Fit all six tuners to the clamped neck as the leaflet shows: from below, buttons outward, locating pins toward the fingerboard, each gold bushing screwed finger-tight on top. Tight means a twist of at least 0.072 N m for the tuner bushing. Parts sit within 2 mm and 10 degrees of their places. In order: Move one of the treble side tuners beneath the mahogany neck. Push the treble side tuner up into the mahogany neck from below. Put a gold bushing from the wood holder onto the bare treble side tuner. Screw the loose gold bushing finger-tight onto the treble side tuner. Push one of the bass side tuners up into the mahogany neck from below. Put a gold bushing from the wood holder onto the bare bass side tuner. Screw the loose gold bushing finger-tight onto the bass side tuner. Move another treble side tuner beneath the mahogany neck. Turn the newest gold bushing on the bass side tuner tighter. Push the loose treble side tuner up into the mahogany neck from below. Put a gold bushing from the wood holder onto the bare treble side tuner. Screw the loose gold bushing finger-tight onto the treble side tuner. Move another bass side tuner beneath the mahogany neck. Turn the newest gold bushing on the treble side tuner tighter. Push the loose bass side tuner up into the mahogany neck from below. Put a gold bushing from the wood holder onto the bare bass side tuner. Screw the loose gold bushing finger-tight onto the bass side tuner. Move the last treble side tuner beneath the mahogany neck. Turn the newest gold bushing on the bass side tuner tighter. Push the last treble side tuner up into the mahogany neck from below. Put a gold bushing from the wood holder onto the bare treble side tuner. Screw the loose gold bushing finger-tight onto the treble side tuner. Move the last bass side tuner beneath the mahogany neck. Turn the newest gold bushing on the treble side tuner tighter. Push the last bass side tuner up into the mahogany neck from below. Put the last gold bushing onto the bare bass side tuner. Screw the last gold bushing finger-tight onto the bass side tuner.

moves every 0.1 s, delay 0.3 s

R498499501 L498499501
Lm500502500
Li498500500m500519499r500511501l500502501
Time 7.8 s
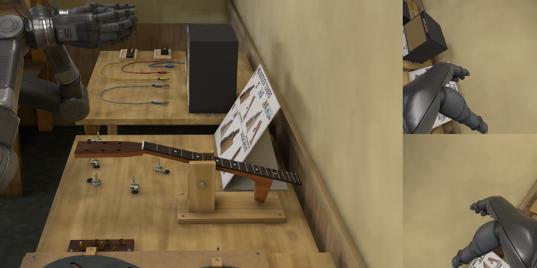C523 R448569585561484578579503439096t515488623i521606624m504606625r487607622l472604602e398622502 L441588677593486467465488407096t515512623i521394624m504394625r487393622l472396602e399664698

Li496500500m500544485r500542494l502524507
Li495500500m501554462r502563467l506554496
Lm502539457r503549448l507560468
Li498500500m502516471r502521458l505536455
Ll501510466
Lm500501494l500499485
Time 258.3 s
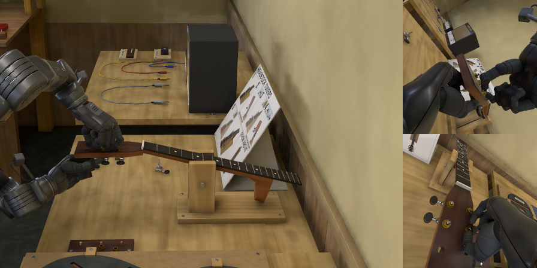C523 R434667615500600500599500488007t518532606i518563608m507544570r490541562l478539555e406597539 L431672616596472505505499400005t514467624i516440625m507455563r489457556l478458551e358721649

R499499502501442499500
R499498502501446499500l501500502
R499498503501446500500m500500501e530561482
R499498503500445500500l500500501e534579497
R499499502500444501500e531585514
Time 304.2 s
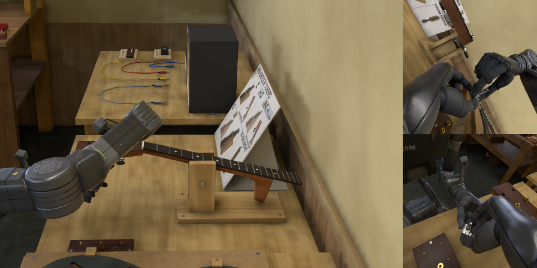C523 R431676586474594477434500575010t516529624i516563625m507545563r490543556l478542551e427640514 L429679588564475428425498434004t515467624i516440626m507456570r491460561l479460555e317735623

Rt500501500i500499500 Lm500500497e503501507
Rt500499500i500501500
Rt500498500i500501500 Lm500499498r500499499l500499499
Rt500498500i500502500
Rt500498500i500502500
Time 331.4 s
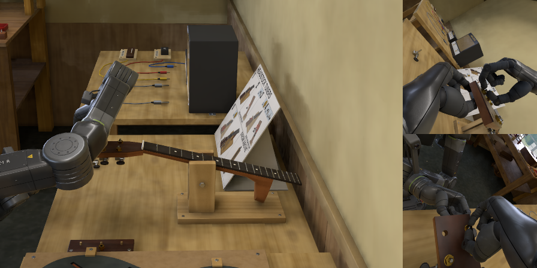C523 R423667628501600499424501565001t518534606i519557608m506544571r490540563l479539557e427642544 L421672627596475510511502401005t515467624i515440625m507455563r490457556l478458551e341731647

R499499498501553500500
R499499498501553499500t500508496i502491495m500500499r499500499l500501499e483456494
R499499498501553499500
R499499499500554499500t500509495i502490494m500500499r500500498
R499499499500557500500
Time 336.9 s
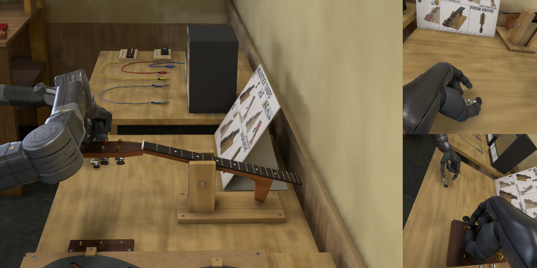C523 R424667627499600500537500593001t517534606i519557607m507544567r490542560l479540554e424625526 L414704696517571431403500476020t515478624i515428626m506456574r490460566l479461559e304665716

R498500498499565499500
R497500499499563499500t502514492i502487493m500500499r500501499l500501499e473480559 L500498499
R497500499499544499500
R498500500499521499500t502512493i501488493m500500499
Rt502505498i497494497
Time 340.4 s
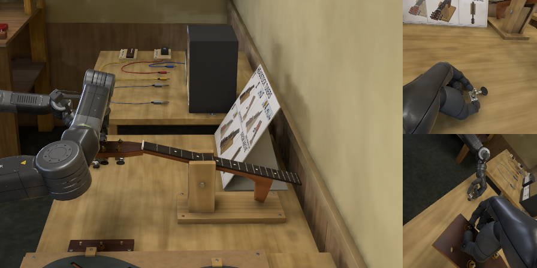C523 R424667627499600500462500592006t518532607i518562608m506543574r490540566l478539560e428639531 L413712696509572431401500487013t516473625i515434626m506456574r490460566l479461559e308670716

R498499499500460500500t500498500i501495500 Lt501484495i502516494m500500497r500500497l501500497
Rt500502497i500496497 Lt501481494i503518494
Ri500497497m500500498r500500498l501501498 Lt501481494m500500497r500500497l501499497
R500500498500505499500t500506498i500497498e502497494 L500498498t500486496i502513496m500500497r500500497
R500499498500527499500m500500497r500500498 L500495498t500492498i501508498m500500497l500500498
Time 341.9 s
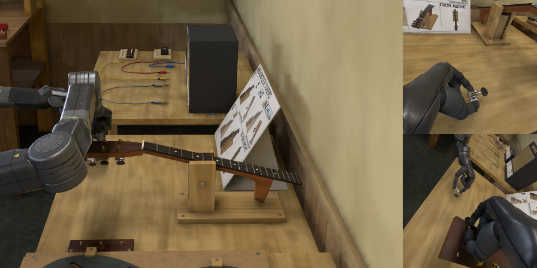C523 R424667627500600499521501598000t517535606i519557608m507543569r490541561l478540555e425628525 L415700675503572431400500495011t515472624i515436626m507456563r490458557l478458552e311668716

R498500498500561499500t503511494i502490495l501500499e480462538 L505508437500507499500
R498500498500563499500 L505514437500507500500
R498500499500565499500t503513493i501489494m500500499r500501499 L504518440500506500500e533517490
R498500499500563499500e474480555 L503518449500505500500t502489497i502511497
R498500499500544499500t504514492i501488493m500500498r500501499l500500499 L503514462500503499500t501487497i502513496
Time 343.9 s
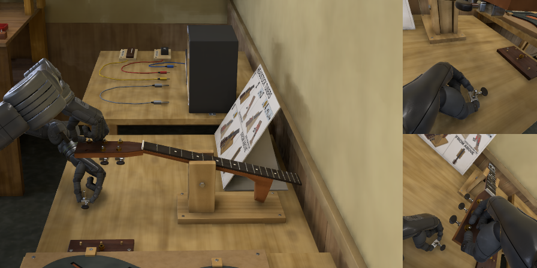C523 R424667626500600500597500523007t517531606i519562608m507544573r490540564l478540557e413607544 L419710629492572431401500511011t516472625i516436626m507455563r490457556l478458551e334681710

R499498500501445500500e516535474
R500499500501447500500l500499501 Lt501494498i501506498
R500499501501447500500e515543499 Lt500498500i500502500
R500500500501446501500 Lt500501500i500499500
R499499500500444500500 Lt500501500i500499500
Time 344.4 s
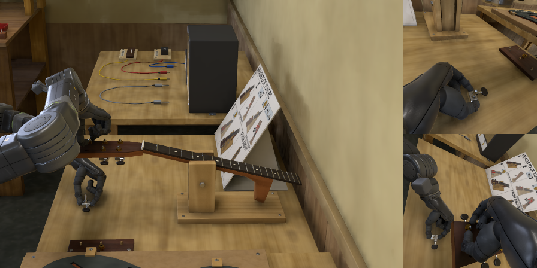C523 R424667627501600499530501595007t517531606i518563608m507544574r490540566l478540558e424624525 L419712629493571430400499509011t516472624i516436625m507455563r490457556l478458551e333683710

R498499500500442500500 Lt500502500i500498500
R497499501500441500500l501500501e500519544 L499499499t500502500i500497500
R498500500500441500500t500502500i500498500 Lt500506500i500493500m500501502r500501502l500501501
R497499499500441500500t500505500i500495500 Lt499506500i499492500m500501506r500502503
R497499499500443500500 Lt499503500i499496500r500503504l501502505
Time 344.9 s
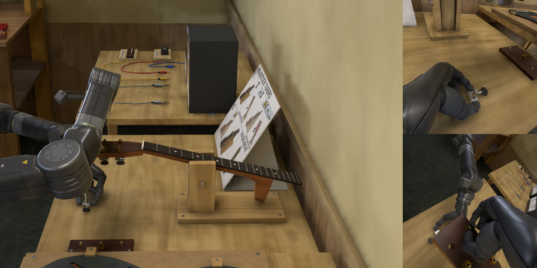C523 R424667627500600500440500580007t517531606i518563608m507544574r490540566l478539559e428641537 L419712629493571430400499509014t516474625i516434626m507455563r490457556l478458551e333682710

R498499499500461500500i501495500 L499496500t499500500i499498500m500500506r500501506l500501504
Rt500497500i501495500e493494519 L500494501m500500506r500500504l500501503
R499499498i500499500 L500488504r500500502l500500502
Rt501504497i501495497m500500499r500500499l500500499e499493500 L501484506i500501500r500500502
Rt501512494i502490493m500500497r500500497l500500497 L501479509499499500500r500500502l501500502
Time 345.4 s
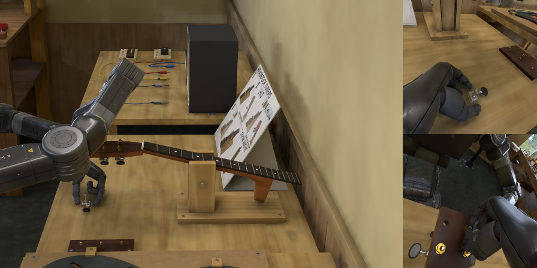C523 R423667628499600501402499520001t518535607i519558608m507544574r490540566l479539560e423642557 L419712630493571430400499509021t515479625i515428625m507456570r490459562l478460556e333682710

R500499499500501499500t502517491i503486490e499493498 L501477511497497500500t500497500i500503500r500500503l501500503
R500500499500511499500i503485490m500500497r500500497l501500497e503496487 L500476512493492500500
R500500499500524500500t502517490i503484489m500500497r500500497 L500477512488487500500t500492498i501508498m500500499r500500499l501500500
R501500498500532500500m500500497l501501498 L500478512484482499500t500499500i500501500m499500501r500501500l500501500
R501500498500534500500m500500497r500500497l500500498 L499480511480478498500t501494499i501506499m499500500r500500499l500500499
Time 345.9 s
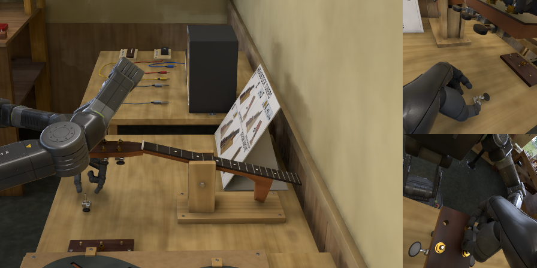C523 R423667627500600500402500520001t518534606i519557608m507544571r490540563l479540557e423640558 L420703634495569428400500506019t515477625i515429625m507456574r490459566l479461559e332679712

R501500498500534500500e506496465 L499482510478476496500t500501501i500498501m500500501r500500501l500500501
R500500498501533500500m500500497r500501497l500500498 L498483508479476495500t500497500i500503500l500499500e471515498
R500500498501531500500 L498483505480478493500t499502501i499499501l500500501e474533490
R500500498501531500500m500500497l500501498 L498482505480478492500
R501500498500531500500 L499482505480477490500t500502500
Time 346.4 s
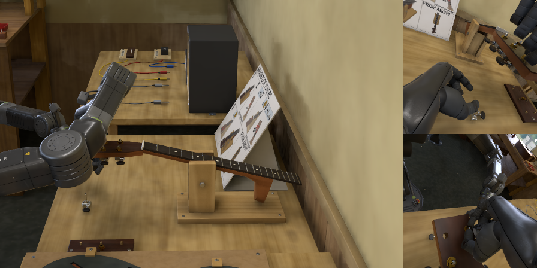C523 R423667628500600500425500566001t518534606i519557608m507544567r490540559l479540554e426639544 L421693639524545414404500473012t515472624i516433625m506456574r490460566l479461560e319676714

R501500497500533500500i503483489m500501498r499501499l500501499 L500481507480475487500
R501500497500535500500 L500482508481474486500
R500500497501536500500e493477480 L501483507483475486500
R500500497501536500500r500501499l500501499 L501486505487479488500
R500500497500536500500 L501490503491485490500
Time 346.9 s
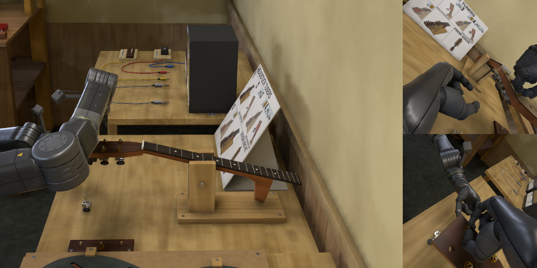C523 R424667627500600500469500595001t518534606i519557608m507545563r490542557l478541552e427634531 L422683643561510421421501439013t515473624i515433626m507456574r490460566l479461560e308701703

R500500497500536500500e487468497 L501494501495491494500
R500500497500535500500
R499500497500535500500 L500498498
R499500497500536500500e484470513
R499500497499536500500
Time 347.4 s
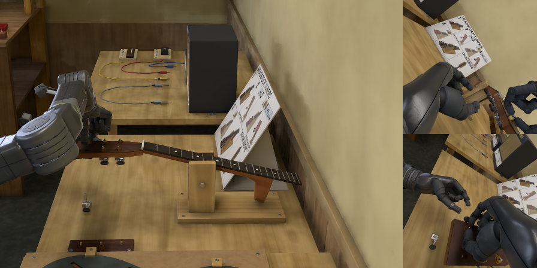C523 R424667627500600501533499594001t518534606i519557608m507545562r490543556l478542551e421619525 L423677646579486440440500420013t515473624i515433626m507456574r490460566l479461560e307728670

R499500497499536499500 L499499499
R499500497499536499500
R499500497500536499500e483479528
R499500497500531500500
R499500497500519500500
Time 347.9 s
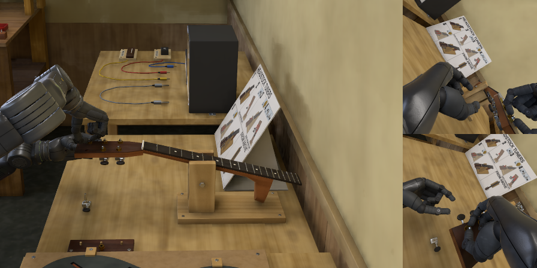C523 R424667627500600500576500565001t517534606i519557608m507545562r490543556l478542551e415608530 L423677646579486440440500420013t515473624i515433626m507456574r490460566l479461560e307728670

hold
hold
hold
R499500498499512500500
R499500497499524500500e488491523
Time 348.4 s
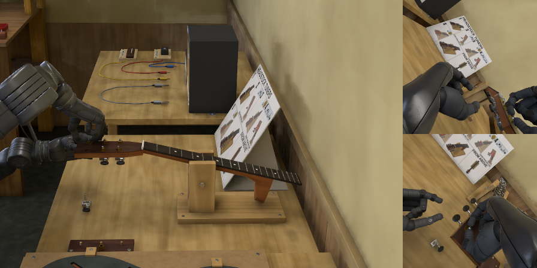C523 R424667626500600501593500536001t517534606i519557608m507545562r490543556l478542551e410602539 L423677646579487440440500420013t515473624i515433626m507456574r490460566l479461560e307728670

R498500498500531500500
R498500498500531500500
R498500498500532500500
R498500498499530500500
R498500498500520500500
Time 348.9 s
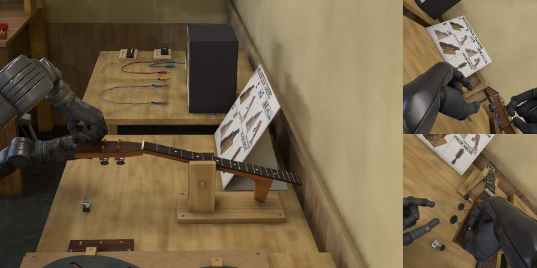C523 R424667626500600501600500507002t516534606i519557609m507545562r490543556l478542551e406600545 L422677646579486440440500420013t515473624i515433626m507456574r490460566l479461560e307728670

R498500499500509500500
R499500499
hold
hold
Rt503509495i501491495
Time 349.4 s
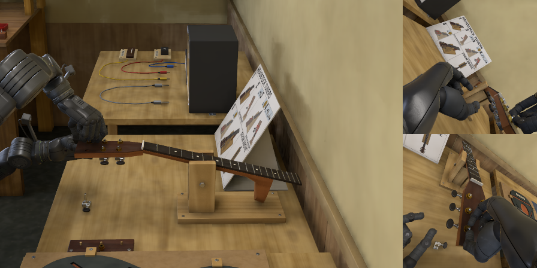C523 R423667626501600501596500473002t515534607i519557608m507545562r490543556l478542551e403599555 L423677646579487440440500420013t515473624i515433626m507456574r490460566l479461560e307728670

Rt499500500i500499500
Rt500499500i500501500
Rt500498500i500502500
Rt500497500i500503500
Rt500497500i500503500
Rt500493500i499509500m500499504r500500503l501498503
Rt502495500m500498507r500499504l500499503
Rt502498500m500498508r500498507l501498506
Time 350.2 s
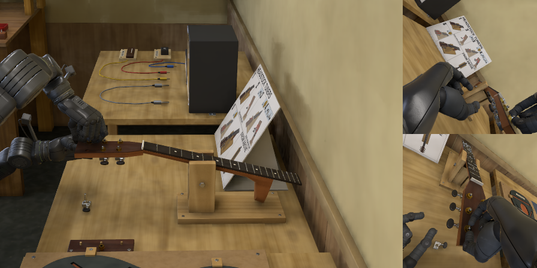C523 R423667626500600500596500474006t515531607i519559608m507545562r490543556l478542551e403599555 L423677646579486440440500420013t515473624i515433626m507456574r490460566l479461560e307728670

Rm500500506l500499504
Rm500501505r500500503e504504500
R499499499500501500500r500500502l500500502
Ri500500499r500500502e507508500
R500499499500500500500r500500502
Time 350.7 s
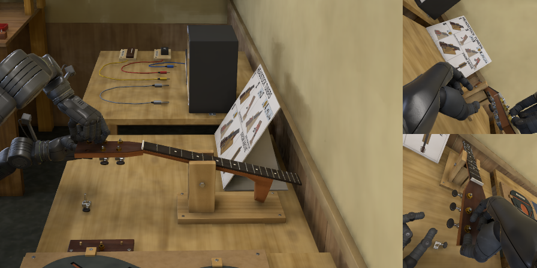C523 R423667626500600500596500474013t517527607i518567608m507543571r490541563l478540556e403599555 L423677646579487440440500420013t515473624i515433626m507456574r490460566l479461560e307728670

R500497498r500500502l501500501e507507498
R499493498
R499487499
R499481499
R499480499
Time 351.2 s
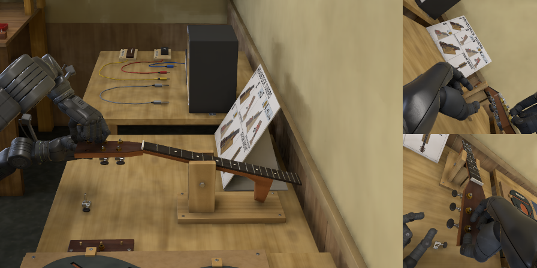C523 R423667626500600500596500473014t517527607i518567607m507544574r490541566l478540559e405602555 L423677646579487440440500420013t515473624i515433626m507456574r490460566l479461560e307728670

R499483498
R500489499
R500494499
hold
hold
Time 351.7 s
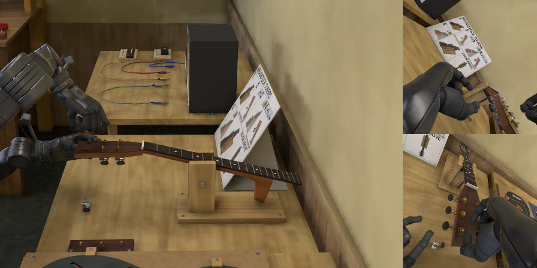C523 R423660626500600500596500473014t517527607i518567607m507544574r490541566l479540559e404601554 L422677646579486440440500420013t515473624i515433626m507456574r490460566l479461560e307728670

Ri499500501
Rt501498504i499504506
Rt501488513i497515515
Rt502476517i498529516
Rt500469512i499531508
Rt498474503i501519500
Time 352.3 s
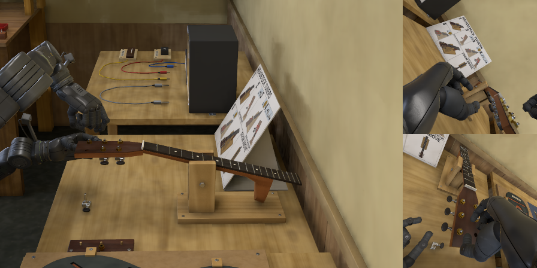C523 R423658626500600500596500473021t518523613i516574616m507544574r490541566l479540559e404600554 L423677646579487440440500420013t515473624i515433626m507456574r490460566l479461560e307728670

Rt497486498i501508498
Rt498494498
Ri500501500
hold
hold
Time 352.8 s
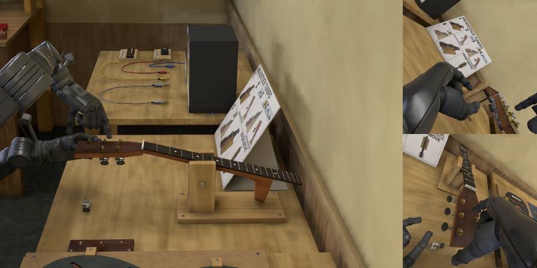C523 R423658626500600500596500473071t516489623i515606624m507544574r490541566l479540559e404600554 L423677646579487440440500420013t515473624i515433626m507456574r490460566l479461560e307728670

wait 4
R498498498t499502501
R492497497502499499500t500512502i500494502
R483496496505499499500t500517502i500489502
R469496494509498498500t500513500i500489501l500499501e494489486
R457499493512497497500t500509500i500489500e492486484
R449509493517496495500t500510500i500490500e493488484
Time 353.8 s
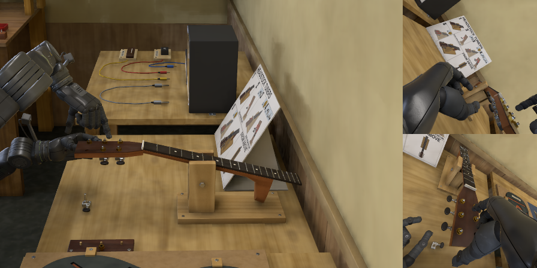C523 R422658626501600502597500474063t515495625i515602625m507544574r490541566l479540559e404599552 L423677646579487440440500420013t515473624i515433626m507456574r490460566l479461560e307728670

R449521496520496495500t500514500i500489500e496493491
R461539499520496496500i500489500e502502501
R477551503519496497500t500509500i500489500e508511511
R496562505518495497500t500499500i500499500e521527516
R510565506517495498500t500505499i500494499m500500499r500500499l500501499e540554514
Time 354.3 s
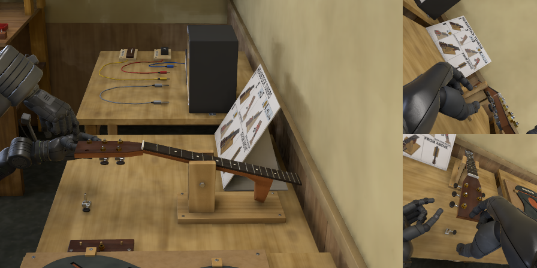C523 R403661624506597524598499479036t515513625i515585626m507544574r490541566l479539560e401595547 L422677646579486440440500420013t515473624i515433626m507456574r490460566l479461560e307728670

R524563502516495498500t500502500i500495500m499500500e556580499
R534557496517496499500t500502499i500496499e558595477 Le500500500
R538546490516496498500t500508499i501492499m500500498r500500498l501500499e547592456
R538534486514497498500t500502500i500498500m500500501r500500501l501500501e531582446
R531521486511498498500t500506499i500494499m500500499r500500499l500500499e517562448
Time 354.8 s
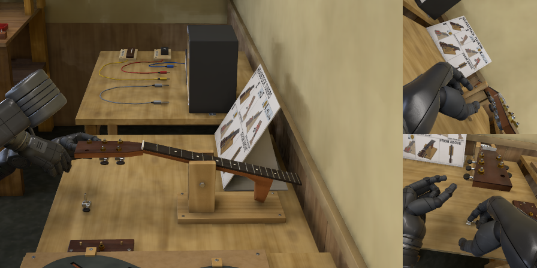C523 R403692628507584553599500488022t515522624i515573625m506544574r490541566l478539559e420623549 L422677646579487440440500420013t515473624i515433626m507456574r490460566l479461560e307728670

R523511488508499498500t499496501i499503501m500500502r500500501l500500501e507541459
R513503492m500500501e502522476
Rt500496501
Ri500501500
hold
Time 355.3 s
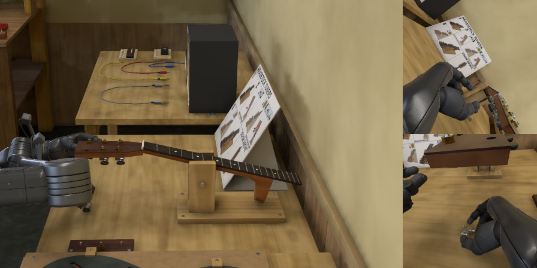C523 R417704624505573569600500492014t515526624i516568625m506544573r490541565l479539559e429648530 L423677646579487440440500420013t515473624i515433626m507456574r490460566l479461560e307728670

hold
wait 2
R500499500
hold
hold
R499499500
